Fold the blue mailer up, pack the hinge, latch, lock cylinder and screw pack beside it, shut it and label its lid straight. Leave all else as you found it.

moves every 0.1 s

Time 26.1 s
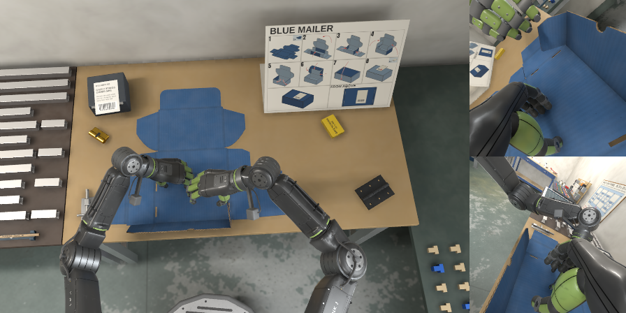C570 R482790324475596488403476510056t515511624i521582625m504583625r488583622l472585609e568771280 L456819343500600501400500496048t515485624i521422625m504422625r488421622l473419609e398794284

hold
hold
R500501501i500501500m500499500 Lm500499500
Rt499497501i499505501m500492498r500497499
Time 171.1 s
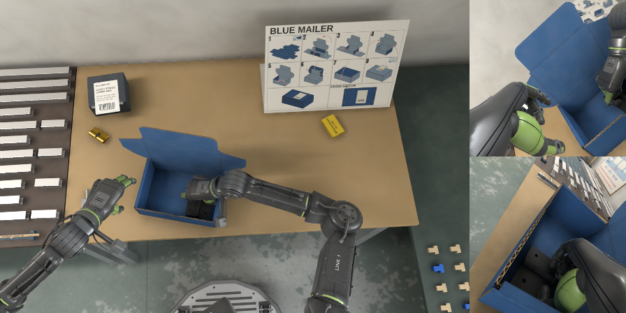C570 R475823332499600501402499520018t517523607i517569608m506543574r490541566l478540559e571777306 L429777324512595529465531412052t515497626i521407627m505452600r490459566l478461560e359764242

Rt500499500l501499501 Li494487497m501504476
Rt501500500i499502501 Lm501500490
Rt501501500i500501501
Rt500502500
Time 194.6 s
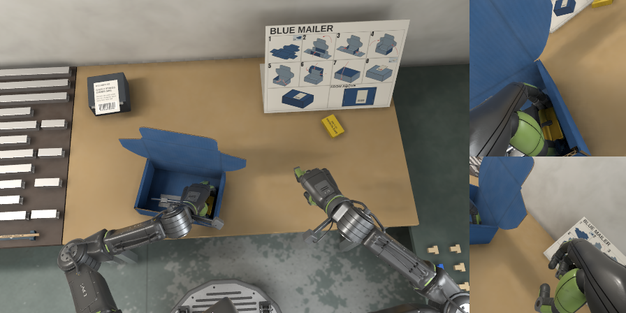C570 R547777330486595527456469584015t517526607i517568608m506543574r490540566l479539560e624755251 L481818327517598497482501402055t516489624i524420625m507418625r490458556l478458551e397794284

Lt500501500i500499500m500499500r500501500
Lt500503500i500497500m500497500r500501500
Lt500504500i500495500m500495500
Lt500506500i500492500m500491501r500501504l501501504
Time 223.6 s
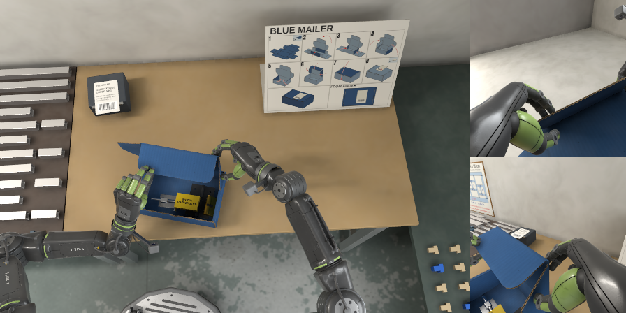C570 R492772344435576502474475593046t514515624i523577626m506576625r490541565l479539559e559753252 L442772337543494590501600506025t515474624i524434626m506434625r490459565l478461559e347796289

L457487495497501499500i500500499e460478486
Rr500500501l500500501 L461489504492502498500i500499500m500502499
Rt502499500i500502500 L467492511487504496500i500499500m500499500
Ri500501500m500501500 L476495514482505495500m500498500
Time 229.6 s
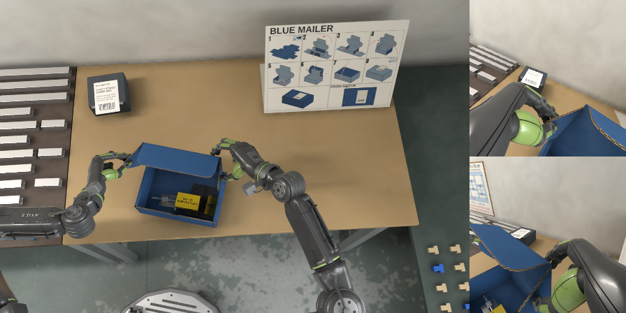C570 R492772344435576502474475593053t515512624i523580625m506580625r490541566l478539559e559753252 L428775347567556549559501419000t516461624i526448626m507448624r490457556l478458551e336755295

L506499495500503501500t501493498i498504499m500503499
L510499493500505501500t500501500i501499500m503499500e502497502
R497499500t501502500 L513499492500506500500t500502500i501497500m502496500e503497503
R493499501 L514499491500506500500t499504499i502493500m502494500e505499504
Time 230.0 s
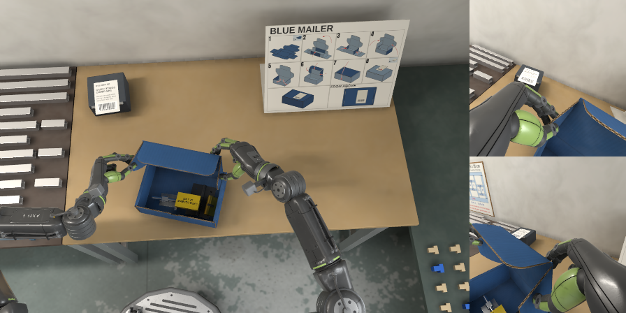C570 R492772344435576502474475593050t515515625i523580625m506580625r490541566l478539559e559752252 L431775345569556546555501416003t517464625i526445626m508447624r490457556l478458551e337754296

R491499499t501501500 L515500492500506501500t498516499i500483498m501483501r500502504l500501504e506499504
R489500498t501500500 L515499493500506501500t498522499i499480498m500481501r500501503l500501503
R489501497 L513499494500506500500t499515500i498480497m498486501r500502506l501502505
R489501497501501500500t501499500 L511501494500506500500t500504500i497487497r500501504l500500503
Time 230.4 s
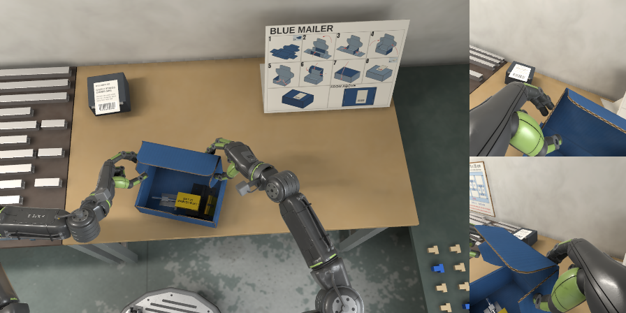C570 R488772344435576503475475593050t515515625i523580625m506580625r490541566l478539559e558752253 L437775342572556541548501412043t515483624i525423624m509428625r490459560l478460554e339754298

R491504494502501499500t502499499 L507504492501505500500t500497500i496494498m498498500l500499503
R493508490502500499500t502499499e504498493 L504508488503505500500i498500500r500500502l500500502
R495512487503500499500t502499500 L501512485504505500500i501507503r500500502
R496514485505500499500 L499515484504505500500t500500501i501509503m499501501r500500502
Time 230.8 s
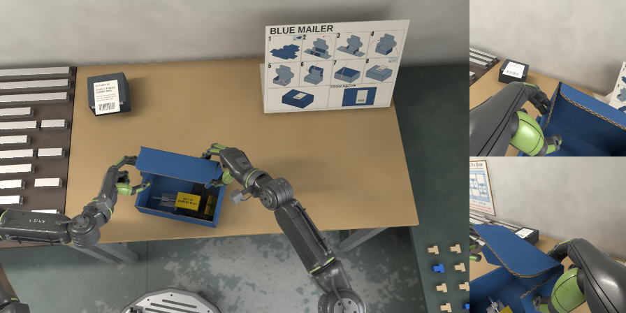C570 R485776341436577506475472593053t516513624i523581625m506580625r490541566l478539559e560751251 L439779338575555538542505409045t515481624i522416624m507425625r490460563l478460558e338757297

R497518484505500500500 L497518484505503499500i501511502r500500502l501500501
R500520484505500499500 L496520483505502499500i501510500r500500502e495514494
R502522485506500499500t500501500i500497500 L495521484505501499500i501508500e494516493
R503522486506500499500i500495500 L494521486506500499500i500506500l500501501e494518493
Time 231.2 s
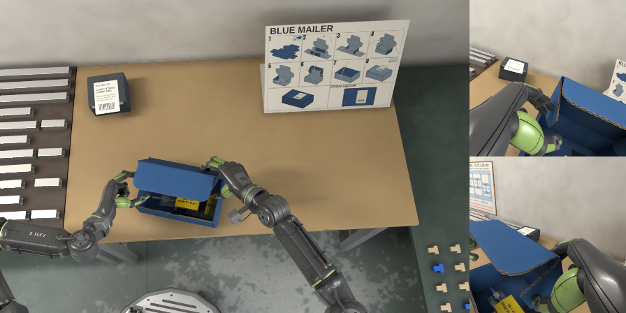C570 R485784335437576513475464590055t516512624i524584626m506580625r490541566l478539559e563755244 L437787331577551540540511409040t515481625i524426626m506426626r490460566l479460559e335764294

R504522489506500498500t500502500 L493523489506500499500e494518492
R504521492505500498500t499502500i500494499 L494522493506500499500i500503499m501500499e494518492
R503513495503500499500i499493499 L496513496i500501499e497510495
R502506498t499503500 L499504499i500499500
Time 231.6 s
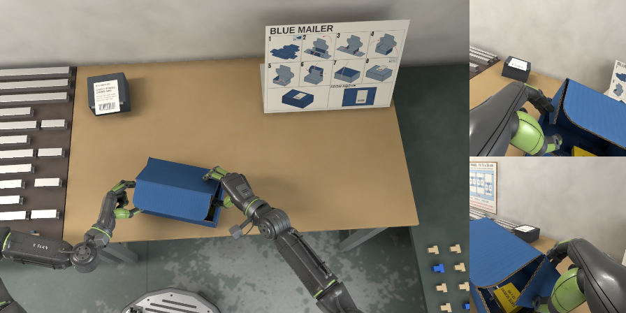C570 R486791332438576519474458587055t515512624i525582625m506581625r490541566l478539559e565759240 L434795328577546544540518410038t515481625i524430625m506426625r490460566l478461559e333770291

Li500498500
Ri499493500m500498500
R501501499500499499500t500503500 L499498499501501500500t500504499i501493500m500495500
R500499498503495494500 L490493501501502501500t500506499i501490500m500494500
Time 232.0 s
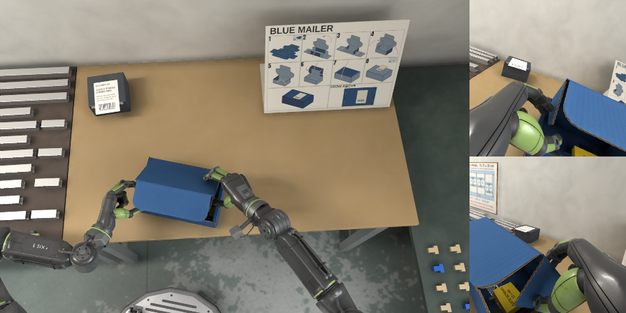C570 R486791332438576519473457586054t515513624i525582625m506581625r490541566l478539559e565759240 L434795328577546543540518410041t515482625i524427625m507424625r490460566l478461559e332770290

R499497496506491487500i498492500 L481487503502503503500t500505500i501491500
R499495494507489484500m500498500 L482479505505507506500i500495500
R498493493508489484500m500499500 L487473507507511509500i499500500
R499493494509489485500t501502500m500501500 L494467510509514512500
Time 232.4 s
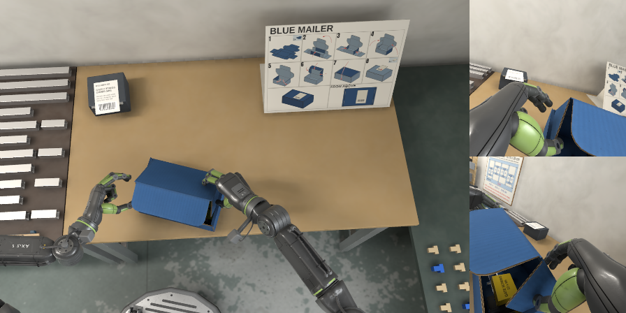C570 R487790330453586519452457576050t514514624i523579626m506579625r490541566l478539559e565758241 L427787331578550538528527408053t515487625i524418625m507420625r490460566l478461559e322762282

R499494494508488485500t501500500 L499463512511517514500e487473486
R499494494508489485500t500499500i501497500e499497504 L502462511512518515500e491473489
R500496496505493490500t500498500e499492504 L501475506508512510500
Ri501499500e499493502 L500490501
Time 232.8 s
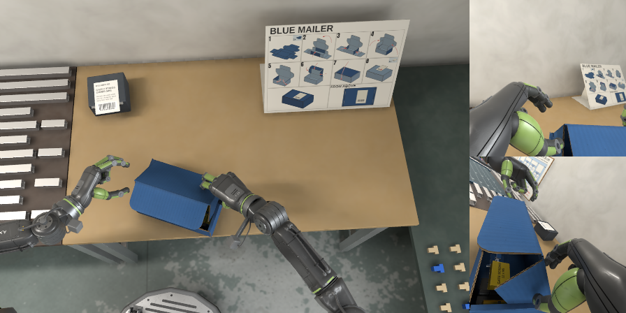C570 R487788328467592523434461564050t515514624i523577626m506580625r490541566l478539559e564755243 L427774335575560529500543410052t515487625i523419625m507420625r490460566l478461559e318752277

Ri501499499 L500498499501501500500
R499499498i501500499
hold
R500499499i501500500
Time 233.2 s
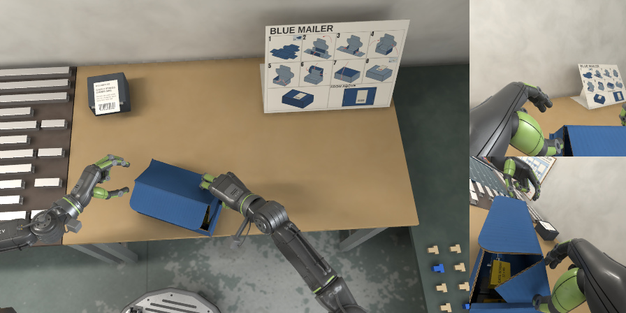C570 R487788328468592523433461563051t515513624i523578625m506580625r490541566l478539559e564755243 L427774335575560529499544410052t515487625i523419625m507420625r490460566l478461559e318752277

R500499498501499498500 L500494500502502502500
R499498497503497495500i501501501 L500487502504505504500
R499498497503496496500 L504482502507510508500
L509478499510515513500
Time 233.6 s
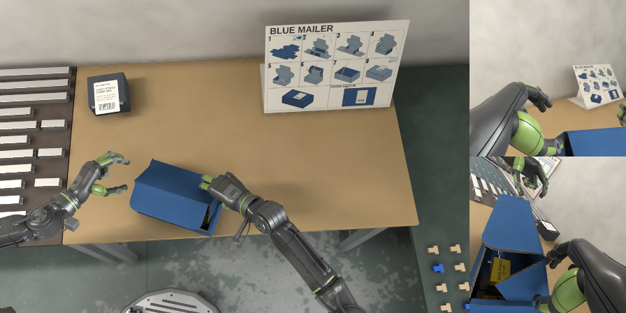C570 R487788328471592525430462560052t515513624i523580626m506580625r490541566l478539559e564754243 L428770336573563526489549413052t515487625i523419625m507420625r490460566l478461559e318749277

L517480491512518515500
L524486483513518515500
L531495475513518516500e516471514
Ri502499500 L536501469513519516500e522469517
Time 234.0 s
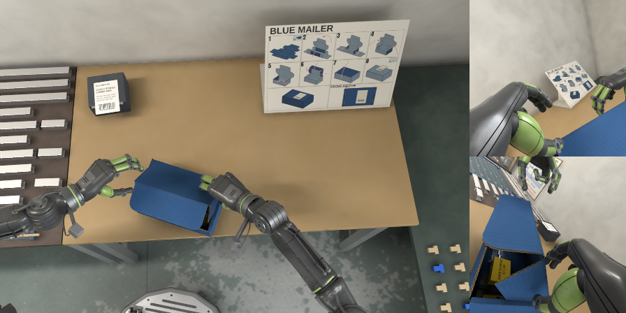C570 R487788328471592525429462560052t515513624i523580626m506580625r490541566l478539559e564754243 L438764329563575520455557431052t515487625i523419625m507420625r490460566l478461559e323738281

L537504466512519515500
Ri502499499 L536505467512518515500
L533506473510515513500
L528509481508512510500
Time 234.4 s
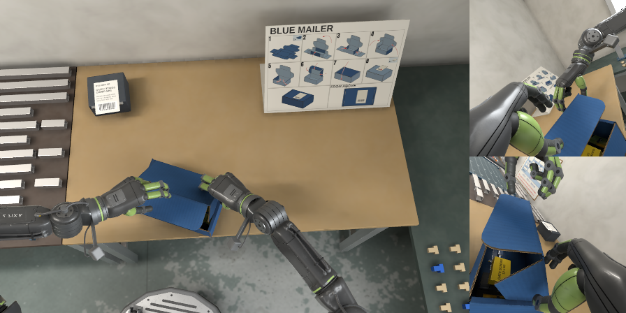C570 R487788328471592525429462560052t515513624i524581625m506580625r490541566l478539559e564754243 L453767316550584519427553457052t515487625i523419625m507420625r490460566l478461559e336725289

Ri500499500 L522511490505508506500
Ri500498500 L516513499503504503500
L509510503
L503504502500501500500
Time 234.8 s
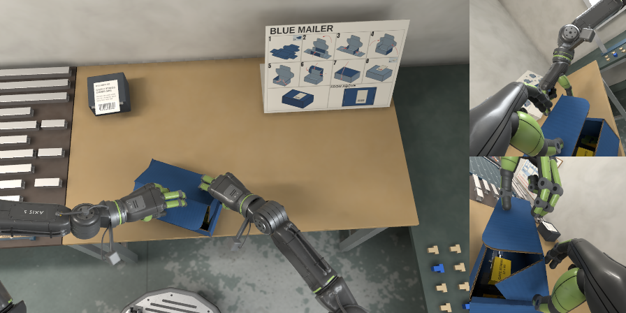C570 R487788328471592524429462560053t515513624i524581625m506580625r490541566l478539559e564754243 L461773315546587520420550466052t515487625i523419625m507420625r490460566l478461559e345725295

L499500499
hold
Ri500498501 L499499499
hold
hold
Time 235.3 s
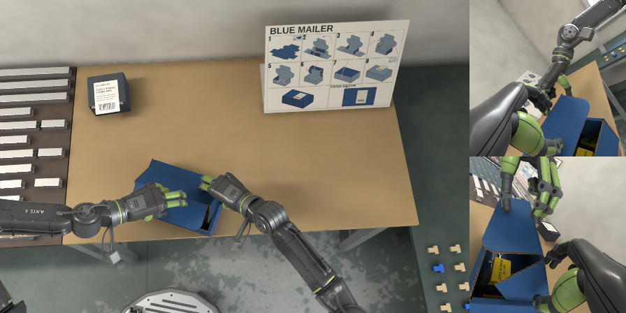C570 R487788328471592525429462560052t515513624i524580626m506580625r490541566l478539559e564754243 L461773315546587519420550466052t515487625i523419625m507420625r490460566l478461559e345725295

L499499500
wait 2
R499500497500501499500 L498500499
R496500486500506499500i501498499 L494507497501506500500
R494500476500511499500 L492513496501511500500
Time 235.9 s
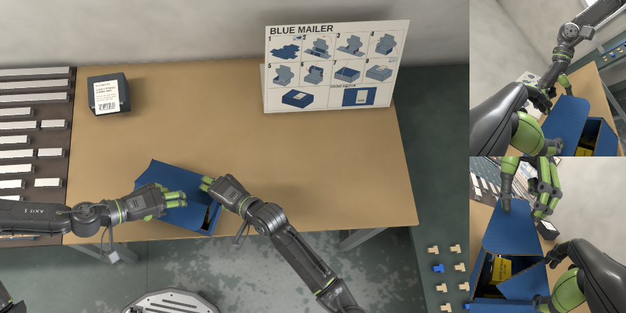C570 R487788327472593525430462561053t515513624i524581626m506580625r490541566l478539559e565753241 L460774315546587519420550467052t515487625i523419625m507420625r490460566l478461559e344726294

R495499480500508500500 L494513498500508500500
R497499491i501496500 L498511501
L501512505
Ri500497500 L503512508
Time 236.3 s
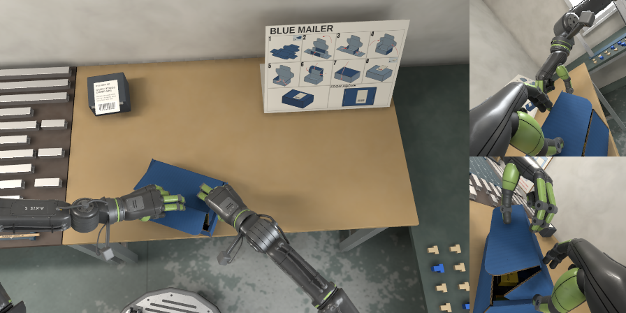C570 R486788321474592528436462567052t515513624i525580625m506580625r490541566l478539559e566752237 L459780315548587514417550475052t516487625i523419625m507420625r490460566l478461559e343729295

L503509508
Ri499498500 L502507508t498500499
L502506508
Ri499501500 L503507508
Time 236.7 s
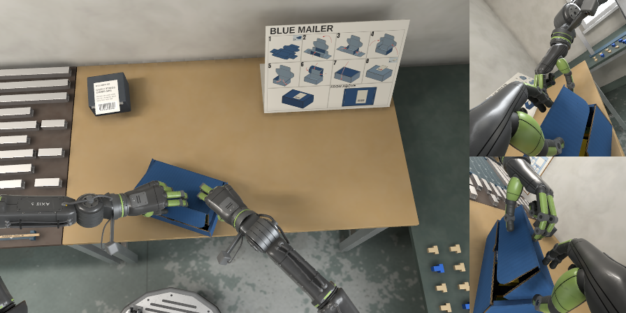C570 R486788321474593527436462567051t515513624i524578625m506580625r490541566l478539559e566752238 L460784318548587514417550475053t517487624i523419625m507420625r490460566l478461559e345732297

R499502497 L501509504t497500500i500501500
R498505494i500502500 L499511500t496499500
R497507493 L498512497
R497508493 L498511496i501502500
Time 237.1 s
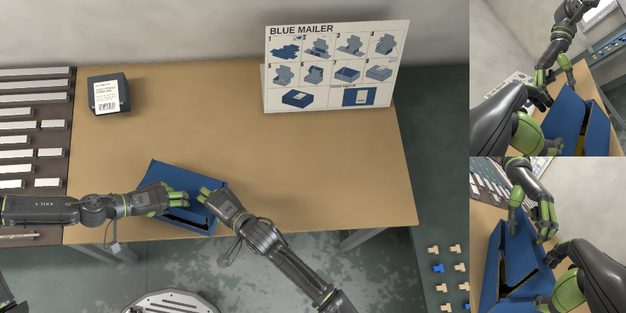C570 R485790319474593528436462567052t515513624i523580625m506580625r490541566l478539559e566753237 L460788319548587514417550475053t516487624i523419625m507420625r490460566l478461559e345737299

R497509493 L498511496t496499500
R497510493 L497509495t495498500
R497510494 L497504493t495498501
R497511494i501499500 L496498490t495497500e495498497
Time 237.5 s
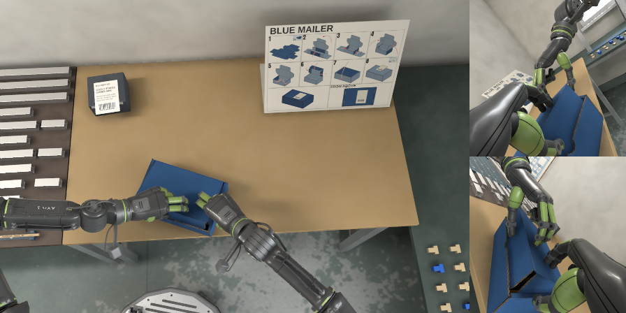C570 R484794317474592528437461567053t515513624i523582625m506580625r490541566l478539559e567754235 L460792316548587514417550475054t515489625i524420625m507420625r490460566l478461559e343742299

R497513494 L493494487t496496500i499500500
R497514494i502498500 L491492484
R498513495e500501500 L488490483t502500500
R498512496i501497500 L487489484t503501500
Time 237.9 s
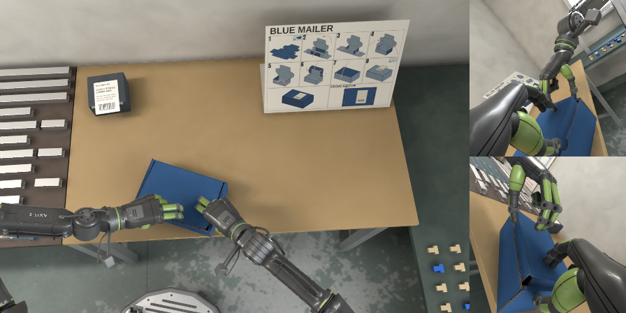C570 R484800315474592528436462567053t515513624i524581625m506581625r490541566l478539559e567756235 L456789310548587515417550475050t512485625i523420625m507420625r490460566l478461559e339740296

R498510497 L486488487t503501500
R499511498m500499500 L485488491t502501500
R500511499 L485488495
R500513499i499499500 L487489498
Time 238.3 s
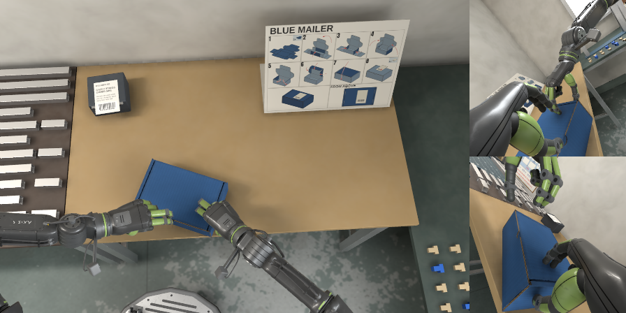C570 R483803314473592529436461566053t515513624i524579625m506582625r490541566l478539559e567758234 L450784306548587515417550475051t515487625i523420625m507420625r490460566l478461559e333735290

R499508500i499501500m500497500 L492493500
Rm501497501
hold
Rm501496501
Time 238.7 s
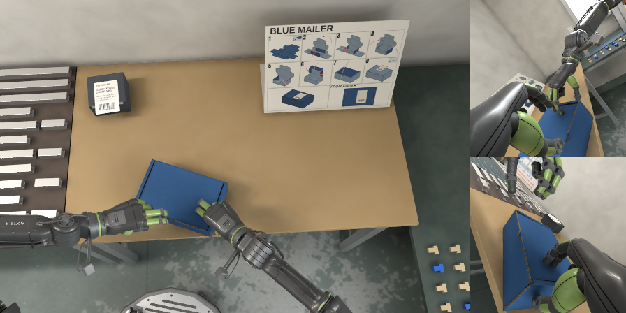C570 R483803314473592530436460566053t515513624i524580625m506582624r490541566l478539559e567758234 L448782306548587514417550475051t515487625i523420625m507420625r490460566l478461559e331733288

Rm501496502
Rm501495502
hold
L500500501
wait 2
Rm500495501 L499500500
hold
R500508500m500495502
